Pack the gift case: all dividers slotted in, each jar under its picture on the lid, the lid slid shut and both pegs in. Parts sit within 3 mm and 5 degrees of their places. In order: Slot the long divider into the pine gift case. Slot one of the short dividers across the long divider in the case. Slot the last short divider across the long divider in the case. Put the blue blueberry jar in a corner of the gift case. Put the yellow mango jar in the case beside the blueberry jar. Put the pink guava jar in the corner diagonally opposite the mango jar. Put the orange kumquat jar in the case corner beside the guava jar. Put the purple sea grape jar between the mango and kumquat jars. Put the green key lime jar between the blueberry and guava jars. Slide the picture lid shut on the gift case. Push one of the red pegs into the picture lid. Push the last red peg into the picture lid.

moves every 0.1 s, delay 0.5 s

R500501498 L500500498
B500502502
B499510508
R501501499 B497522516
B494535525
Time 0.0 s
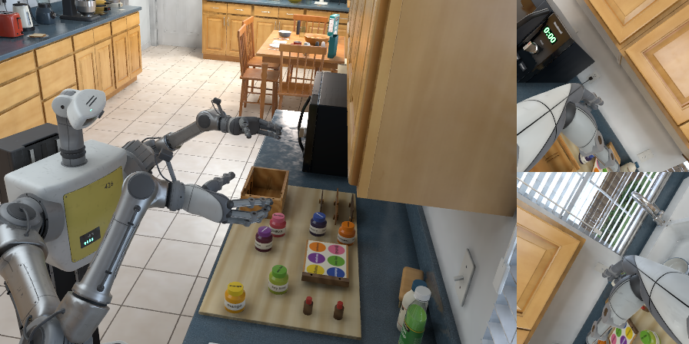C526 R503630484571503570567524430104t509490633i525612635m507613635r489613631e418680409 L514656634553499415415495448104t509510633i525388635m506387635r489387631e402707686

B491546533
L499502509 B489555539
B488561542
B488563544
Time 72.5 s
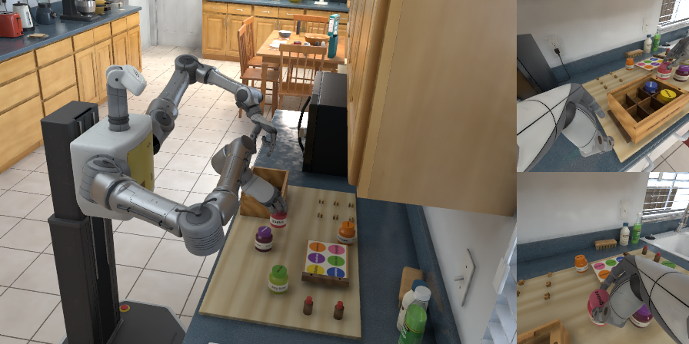C526 R528696583544581539566500425020t514524634i517574635m507547573r489544564e475665499 L515694676487591461405500532024t514477634i516421636m507453580r489457572e430639759

R500495556500503500500t501519495e509470564
R500497556501503499500t501519495e507480564
R500499555501504499500t501519495e504487564
R500500555500504500500t501519495e501491564
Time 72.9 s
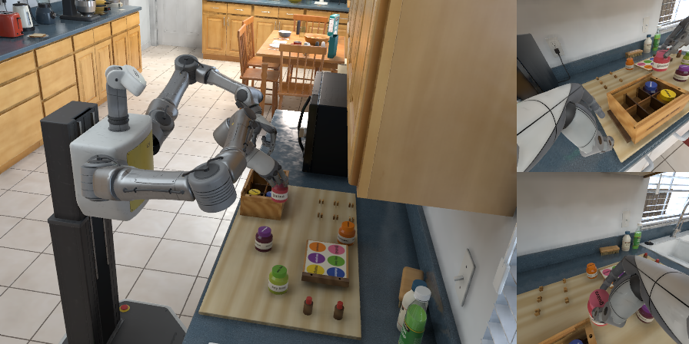C526 R529682599546581537563500422020t514524634i517574635m507547569r489545561e481643516 L515694677487591461405500532024t514477634i516421636m507453580r489457572e431639759

R501500552500503500500t501519495e499497560
R500500539t501519495e498501544
R499500525501501499500t501519495e496498529
R499499510t501519495e497497515
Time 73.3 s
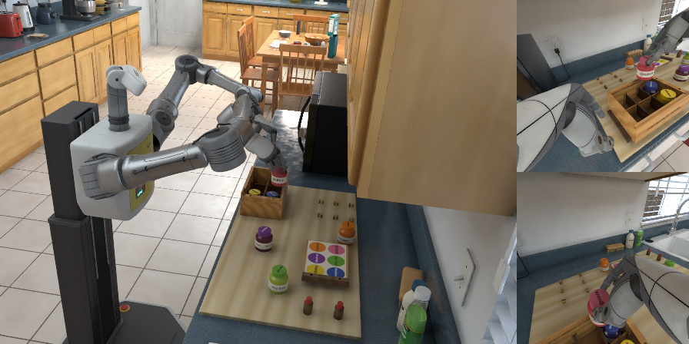C526 R529680623548581534558500419021t514524634i517574635m507548568r489547560e484631543 L515693677487591461405500532024t514477634i516421636m507453580r489457572e431639759

Rt501519495
Rt501519495
Rt501519495
R498501499t501519495
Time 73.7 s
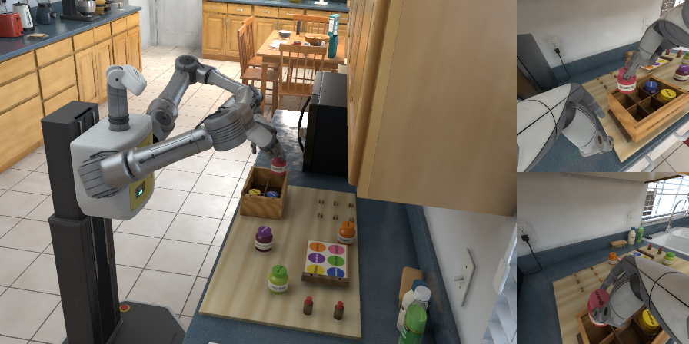C526 R529681645549582531554499416021t514524634i517574635m507548568r489547560e483628567 L515694677487591461405500532024t514477634i516421636m507453580r489457572e431639759

R498513498t501519495
R497528496500501500500t501519495
R498538496t501519495
R499540498t501519495
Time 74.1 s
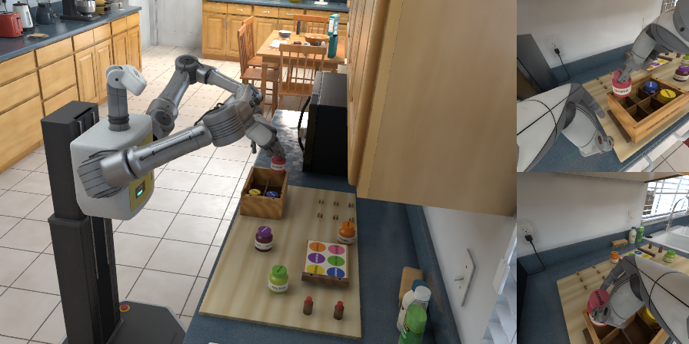C526 R529681647550581531553500415021t514524634i517574635m507548568r489547560e482627570 L515693676487591461405500532024t514477634i516421636m507453580r489457572e431639759

R498533499t501519495
R498523499t501519495
R498517499t501519495
R498514499t501515497i501486497
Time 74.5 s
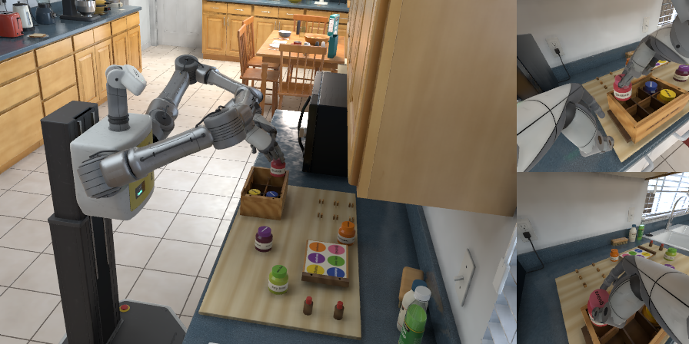C526 R529688647550581531553500415021t514524634i517574635m507548568r489547560e484630571 L515693677487591461405500532024t514477634i516421636m507453580r489457572e431639759

R499508499t500505499i500495499
Rt500499500i501500500
Ri501500500
Rt500499500i500501500
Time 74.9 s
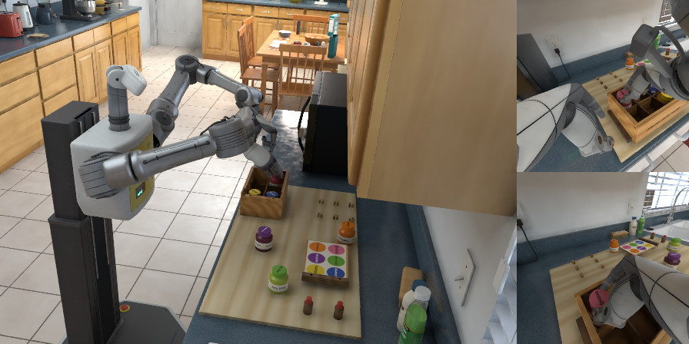C526 R529702647550581531553500415021t514524634i517574635m507548568r489547560e486638572 L515694677487591461405500532024t514477634i516421636m507453580r489457572e431639759

hold
Rt500499500i500501500
hold
R498499499
